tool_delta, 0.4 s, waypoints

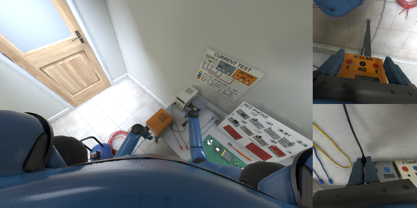R 296 855 380, 20 93 30, -82 0 57, 10. L -73 842 242, 19 97 18, -70 0 71, 94. Base. Camera 906, 0 85 53, 100 0 0

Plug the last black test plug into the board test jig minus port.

R490527507507501519490 L500500500 B500500500
